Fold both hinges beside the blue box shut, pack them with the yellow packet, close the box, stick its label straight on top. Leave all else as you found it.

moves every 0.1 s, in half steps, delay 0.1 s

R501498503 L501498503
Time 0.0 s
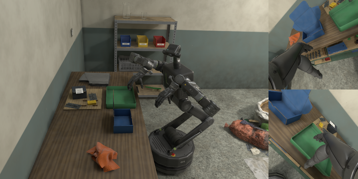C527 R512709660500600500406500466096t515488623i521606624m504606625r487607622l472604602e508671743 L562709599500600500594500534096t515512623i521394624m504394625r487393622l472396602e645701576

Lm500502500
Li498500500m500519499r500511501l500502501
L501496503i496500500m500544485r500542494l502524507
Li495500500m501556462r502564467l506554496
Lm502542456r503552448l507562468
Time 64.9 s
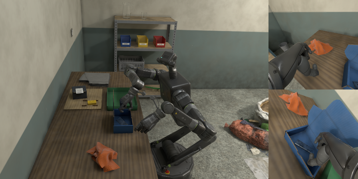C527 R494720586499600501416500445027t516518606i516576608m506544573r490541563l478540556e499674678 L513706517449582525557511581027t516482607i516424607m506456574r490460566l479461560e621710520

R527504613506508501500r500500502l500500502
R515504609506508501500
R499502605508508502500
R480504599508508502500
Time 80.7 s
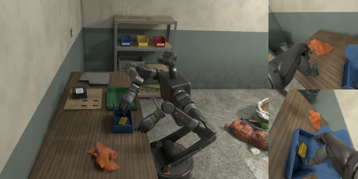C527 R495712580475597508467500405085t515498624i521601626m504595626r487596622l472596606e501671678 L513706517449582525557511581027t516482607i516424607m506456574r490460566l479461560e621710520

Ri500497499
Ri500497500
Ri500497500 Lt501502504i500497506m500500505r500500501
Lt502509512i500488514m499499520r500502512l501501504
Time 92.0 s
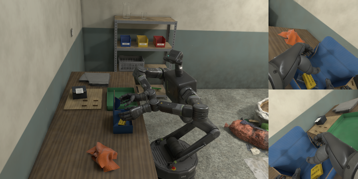C527 R487707594426537444439499580064t515507624i521587625m504586625r488587621l473589609e518678673 L489707564418537543546500589064t515493625i521413625m504413626r488413621l473411609e609681530

Ri500495500
R501498519500502500500t500505500i500499500m500495500r500495500l500495500 L504496489500498500500t500496500i500501500m500505500r500505500l500504500
R501498548500508500500 L508496461500492500500i500499500l500508500
R504496571500512500500i500501500m500495500r500495500l500495500e478500536 L517496441500486500500m500505500r500505500
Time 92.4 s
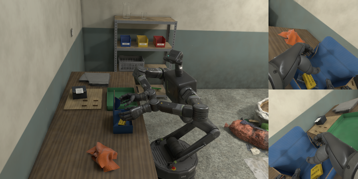C527 R487707595426537444440500580063t515508624i521586625m504586625r488586621l473588609e518678674 L489707563418537542546500589062t515492625i521415625m504414626r488414621l473412610e609681530

R512496577500514500500t500504500m500495500r500495500l499496500e482496533 L524498436500486500500t500497500m500505500r500505500
R504486566503506499500t500504500e487474541 L528486449495490502500t500497500i500499500
R483466548509492500500t500504500i500497500m500499500e491454550 L527462476486496501500t500496500
R458446534516482500500t501517497i500488499m500496499l500499500e497434563 L522438505478502499500t500501500i500501500e518500501
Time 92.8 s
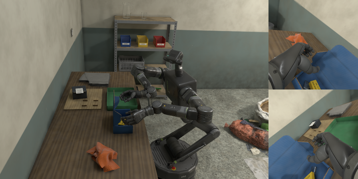C527 R488707609422538450445499584054t515514624i521587625m504579625r488579621l472581609e514675682 L493707550414538535538501593055t515488625i521413625m504421626r488421621l473419609e617685529

R443436525521474500500t500501500i500495500m500499500e504426571 L515422527471506498500t500490499i500507500m500504499
R437430518522470501500i500495500 L512412536469508499500t500499500i500502500m500500499
R437430515523468499500 L511408543466510499500t500499500i500505500
R435426514522468501500e493480578 L510404544463512500500t500499500i500501500m500499500
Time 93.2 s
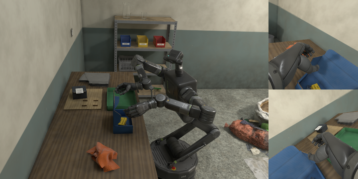C527 R476693614433547442430487570045t515518624i521579625m504577625r488578621l472581609e514660701 L497690554416545529542521588047t515482624i521417626m504423625r488422621l473419609e619682530

R438430516522468501500 L510410544464512499500t500501500i500505500m500500501
R443440516522468501500 L506416542466510499500
R454450513522466501500 L501424539463510500500
R465468510522466501500 L495442538463510500500
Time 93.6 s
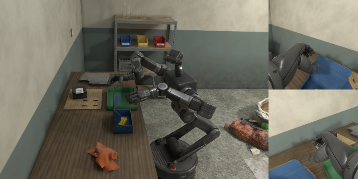C527 R463680617448557436416477549046t515516624i521578625m504577625r488578621l472580609e514657715 L499672563418552523549542577047t515483625i521421626m504422626r488422621l473419609e617672532

R475482509522468501500 L489456537464512499500
R486498508522468501500 L482474533466512499500
R497510505522468501500 L476486530466510499500
R506522506522470501500 L471502527466510499500
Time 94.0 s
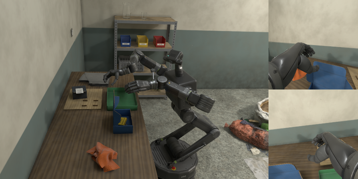C527 R459678618461566436408471526046t515516624i521578625m504577625r488578621l472580609e513657720 L496665568420557516554558561047t515484625i521422626m504423626r488422621l473419609e614667534

R514534503522470501500 L467512527466510499500
R522546501521470500500 L461522524466510499500
R530554500521470500500 L459530525466510499500
R532558500523468499500 L455538523466510499500
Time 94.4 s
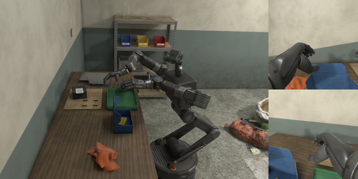C527 R462685618475576440405469500046t515516624i521578625m504577625r488578621l472580609e513660725 L489667573421561507558570541047t515484625i521422626m504423626r488422621l473419609e607662537

R535560499523468499500 L455540523466512499500
R532560500522470501500 L454540520466512499500
R535562499522468501500e496508503 L453540522466510499500
R528544499516474500500e497506501 L464530519472508501500
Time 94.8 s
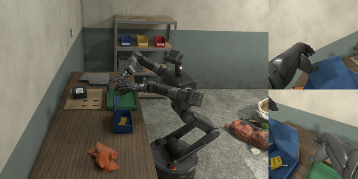C527 R469699618488586450408471473046t515516624i521578625m504577625r488578621l472580609e511663727 L479676577422562498561577517047t515484625i521422626m504423626r488422621l473419609e598661539

R515520502 L484514512
R505502503503498499500
hold
hold
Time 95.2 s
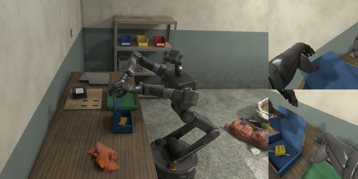C527 R473706618494589456412474461046t515516624i521578625m504577625r488578621l472580609e511664727 L474681579421561493561579505047t515484625i521422626m504423626r488422621l473419609e593661540

hold
hold
hold
L503518504499500502500
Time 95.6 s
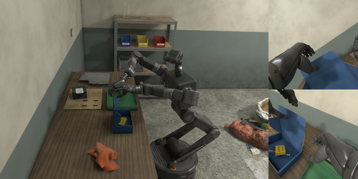C527 R473705618493589456412474461046t515516624i521578625m504577625r488578621l472580609e511664727 L474681579421561493561579506047t515484625i521422626m504423626r488422621l473419609e593661540

L504538505500498504500
L506546501499498506500
L508538502499498506500
L514522503
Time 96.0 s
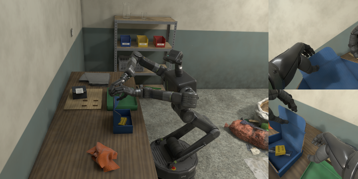C527 R473705618493589456412474461046t515516624i521578625m504577625r488578621l472580609e511664727 L475687579420559492559580506047t515484625i521422626m504423626r488422621l473419609e591666538

L521510507500500504500
L527508506500500504500i500501500l500502500
L527510506l500503500
L529512505i500502500
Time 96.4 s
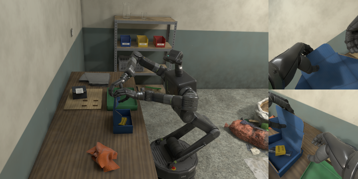C527 R473705618493589456412474461046t515516624i521578625m504577625r488578621l472580609e511664727 L479690580418556491556583506047t515484625i521421626m504423626r488421622l472417609e593669536

L536512506l500504500
L537514507l500505501
L537516507i500503500r500501500
L537518507500502496500l501506501
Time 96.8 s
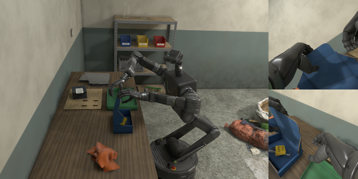C527 R473705618493589456412474461046t515516624i521578625m504577625r488578621l472580609e511664727 L487692580417555491555583506047t515484625i521421626m504423626r488421622l472417609e599672534

L537518507501502494500r499502500
L536518506503500490500r500501500l501507501
L536516506502500488500i500500499
L534518505502500480500i500499500
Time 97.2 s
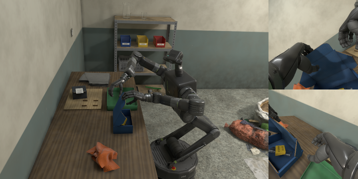C527 R473706617494589456412474461046t515516624i521578625m504577625r488578621l472580609e511664727 L493695581419558492558581506046t515484625i521423626m504423626r487422622l473419609e603674533

L531522506503500474500l500505500
L525528505504500472500m500501499
L518536505505500475500l500502500
L510540503504500477500i500504500l500499500
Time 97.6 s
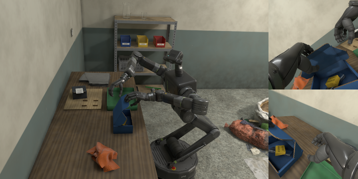C527 R473705618493589456412474461046t515516624i521578625m504577625r488578621l472580609e511664727 L499699582428569492569572506050t515484625i521419626m504419626r488420622l473424609e607672533

L504540502503500479500m499505499l500496500
L501530503502500485500i500505499m499507499
Li499506499m499509499
Ll500499500
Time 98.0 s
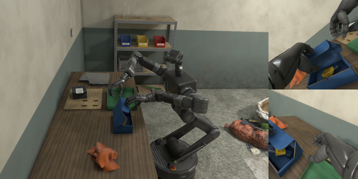C527 R473705618493589456412474461046t515516624i521578625m504577625r488578621l472580609e511664727 L501706582437578493577563508048t515484625i521421625m503421625r488422622l473421610e607670533

Li500505500m501505500
Li500504500m501503500
Rt500502500i500498500m500498500r500498500l500497500 L499498502t500498500r500502500l500501500
Rt500505500i500497500 L499472502501500494500t500494499i500503500m500500501l500502500
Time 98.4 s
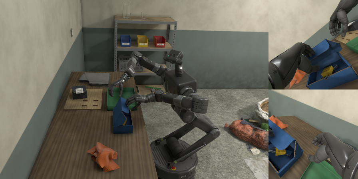C527 R473705617493589456412474461046t515516624i521578625m504577625r488578622l472580609e511664727 L501706582438578494578563508045t515484625i521423625m504426625r488422622l473420610e607670533

Rt500502500i500498500 L496442503502500492500t500488498i500506499m500501500
R501498503t500506499i500497500m500498500r500499500 L488426500499500493500t500499500i501500500m500499501
R502498501t500499500i500499500m500499500 L481426501499500493500i500499500
R500498500i500501500m500501500 L473428499501500494500i500498501
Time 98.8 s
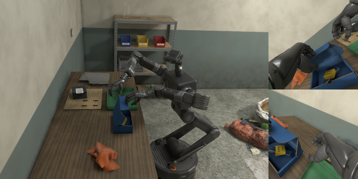C527 R473705617493589456412474461040t515520624i521575625m504575625r488576622l472578609e511664727 L500697582441581494580559508035t515476623i521427625m504425625r488424622l473422610e608663536

Ri500501500m500501500 L468434492503502495500t500503500
L478456458505506491500
R502498501498498499500 L492478420509512489500e530518487
L502492396511516488500e537540475
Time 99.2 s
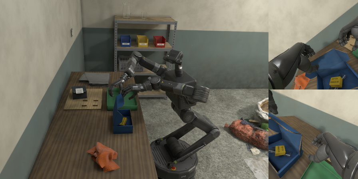C527 R472705617493589456412474461042t515519624i521575625m504576625r488576622l472578609e511664727 L494685578446584497584554507042t515481624i521425626m504425626r488424622l473422610e608655540

R501498498 L505496391513518489500e526548473
L503500399513518489500e507552474
L499506406512518486500
L492518416513520484500
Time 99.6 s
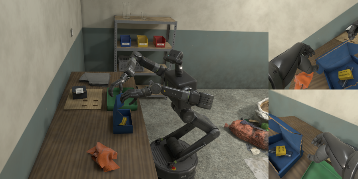C527 R473705617494589455412474460042t515519624i521575625m504576625r488576622l472578609e511664727 L494684556454588511589546502042t515482624i521425626m504425626r488424622l473422610e614665535

R501498503 L482528429513522484500
L467544448516526484500
R500498500 L455558466517526482500
L446568482518526480500
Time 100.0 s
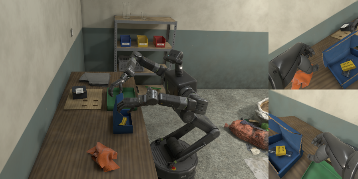C527 R472705617494589455412474460042t515519624i521575625m504576625r488576622l472578609e511664727 L490691541468591527593535492042t515482624i521425626m504425626r488424622l473422610e604671533

L444570494520526481500
L461550501513518489500
L486520501
L503496499500500500500
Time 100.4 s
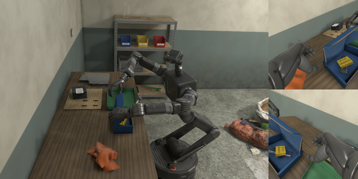C527 R472706616494589455412475460042t515519624i521575625m504576625r488576622l472578609e511664727 L480705539486589543594525479042t515482624i521425626m504425626r488424622l473422610e581677538

R505494503
hold
hold
hold
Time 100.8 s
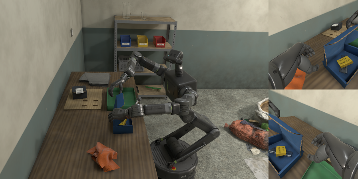C527 R473705616494589455412474460042t515519624i521575625m504576625r488576622l472578609e511664727 L481705538486589543594525478042t515482624i521425626m504425626r488424622l473422610e581677538

hold
hold
R504498502
L503498504
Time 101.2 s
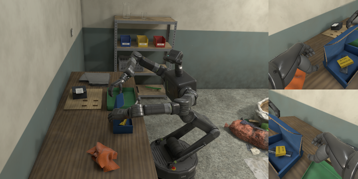C527 R472705616494589455412474460042t515519624i521575625m504576625r488576622l472578609e511664727 L480705538486589543594525479042t515482624i521425626m504425626r488424622l473422610e581677538

hold
hold
hold
R507498483 L501498523499500502500
R511500463 L501500544
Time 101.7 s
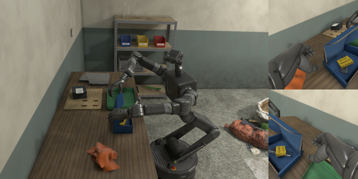C527 R473706615494589455412474461042t515519624i521575625m504576625r488576622l472578609e510664725 L480705540486589543594525479042t515482624i521425626m504425626r488424622l473422610e582677538

R516500454 L504500550
R514500462 L507500545
R515500469 L507498541
R515500474 L507498536
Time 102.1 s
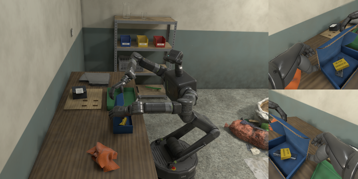C527 R475706607494589455412475460042t515518624i521575625m504576625r488576622l472578609e510664718 L481706548486589542594525479042t515482624i521425626m504425626r488424622l473422610e585676537

R515500474 L507500533
R514502475 L508502532501500503500
R520506484500500504500 L514506524500500504500
R525514496499500506500 L524514515499500506500
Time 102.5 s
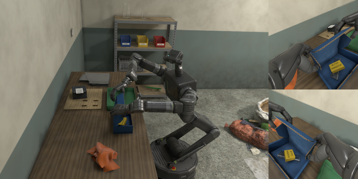C527 R478707601493589455412474460042t514518624i521575625m504576625r488576622l472578609e510664712 L483707555484589542594527479042t514482624i521425626m504425626r488424622l473422610e589675535

R530520503498500508500 L529520509499500506500t501499501
R528524507498500508500t502499500 L529524505500500509500
R527526506500500509500 L526526503500500509500
R524530506500500509500 L526530503500500509500t502500500
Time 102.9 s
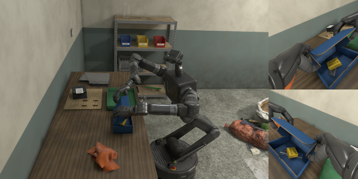C527 R483712602488588455414468461043t514518624i521576625m504576625r488576622l472578609e510665712 L488712555479588542592532478042t514481625i521424626m504425626r488424622l473422610e597679532

R524532506499500511500t502500500e496510495 L523532504500500509500
R522532505499500511500 L521532503499500511500
R521532503499500511500t503500500i500498500 L520532504499500511500t502500500i500503499
R519532503500500509500t503501500 L520532504499500511500
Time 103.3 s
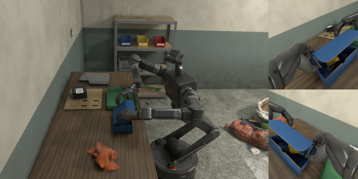C527 R488719602481587454417461461044t514517624i521576625m504576625r488576622l472578609e508668711 L492719555472587541589539478043t514482625i521424626m504424626r488424622l473422610e604684530

R512522502i500498500m500499500 L511520504
Ri500498500 L505508503
R501502503500500500500
Rt502502500m500498500 Lm500502499
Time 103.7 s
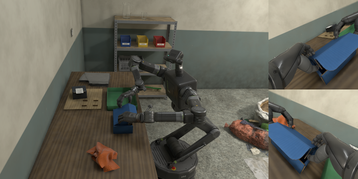C527 R489721602478586454418458461044t515517624i521575625m504577625r488576622l472578609e508670710 L493721556469586541588542478044t514483625i521425625m504423626r488424622l473422610e606686529

hold
R500498504t502499500i500502500m500501500r500503500l500503500 L500498500t503501499i500498500m499500499r500497500l500497500
R495492522500500496500i500503500 L500492484499500497500t503502499i500497500
R486484542501498494500i499503500m499501500 L498482467498500495500m499499500
R478480552502492496500t501499500 L493464459496496491500i500498500
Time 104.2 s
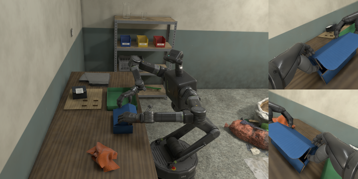C527 R489721604479586454418459461046t516517624i521577625m504578625r488578622l472580609e508670712 L493721554470586541588541478045t516483624i521423625m504422625r488422622l473420610e606686529

R473482553502484501500t499499500i500501500 L485450462493492487500t499501500
R465484551502474508500t498499500m500501500 L476438464490488485500t498500500m501499500
R458486547501468510500 L471430470486486483500
R458488543500466512500 L471428482484484480500
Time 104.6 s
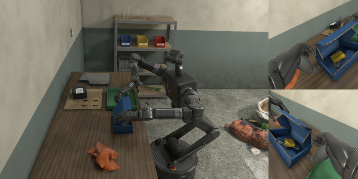C527 R483718614484587453423459451048t516516624i521579625m503578625r488579622l472580609e509669727 L490713545475590536592533481048t516485624i521421625m503422625r488421622l473419610e601680531

R460490535502466513500e514484540 L475430495482482479500
R462490523502466513500i500499500e517468511 L482438513483482481500
R465488506500466512500e518452480 L487450527484484484500
R469488485500466512500 L495462543485486485500
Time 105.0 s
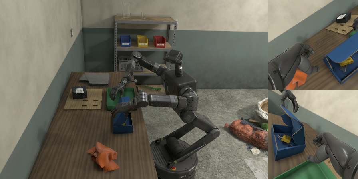C527 R473716621489586450444453431048t515515624i521579625m504579625r488579622l472580609e512663734 L485698544487597521598516491048t515485624i521421625m504421625r488421622l473419610e591664539

R471486470502466513500 L500472557487488486500
R473488451502466513500 L504482571489488487500
R475486434502466513500 L506482581489488487500
R479488418500464512500e491524392 L508486589487488486500e485454540
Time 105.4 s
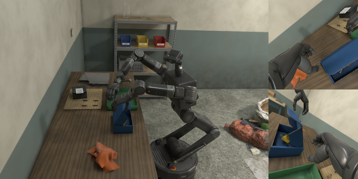C527 R467714615493586450464451421048t515515624i521578625m504579625r488579622l472580609e515656721 L485693553494599512600506498048t515485624i521421625m504421625r488421622l473419610e589655545

R480490411500466512500e487548395 L510488593487490486500e479470534
R482492417500470512500 L509490587489490487500e474484527
R484490425500474512500 L509490576492490489500e472492521
R489488441500478509500e497570418 L508490559493492492500e475496516
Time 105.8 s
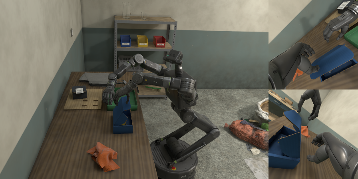C527 R463713597498587450489450414048t515515624i521578625m504579625r488579622l472580609e513663698 L487691571503600503600497506048t515485624i521421625m504421625r488421622l473419610e586648552

R496494470 L507494536
R496496495
hold
hold
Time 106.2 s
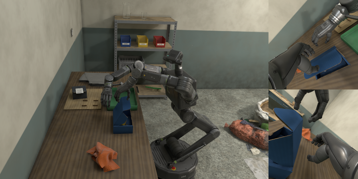C527 R461712589500587450500450413048t515515624i521578625m504579625r488579622l472580609e513671688 L488690579507600500599493510048t515485624i521421625m504421625r488421622l473419610e583647554

hold
hold
R508528486e494532490 L502510501500500496500e489514494
R513560468e489560483 L504522502501500494500e483526489
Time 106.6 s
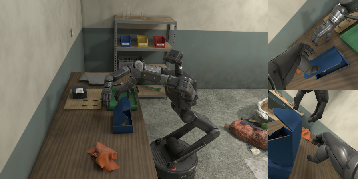C527 R461712589500587450500450413048t515515624i521578625m504579625r488579622l472580609e513671688 L488690579507600501599493510048t515485624i521421625m504421625r488421622l473419610e583647554

R514578458e489576474 L506530501502500492500e486524488
R513574459e500572468 L511530501499500493500
R517562466 L516526504500500496500
R521550475 L520528504t499500501
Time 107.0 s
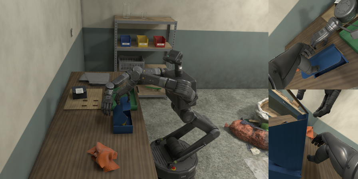C527 R463726580500587450499450413048t515515624i521578625m504579625r488579622l472580609e511685683 L489696578512599501599488510048t516484624i521421625m504421625r488421622l473419610e581651552

R523528488 L525530505499500506500
R523510499 L528530504497500514500t499500501
R516496504 L529530505497500519500
L529532505497500521500t500501500
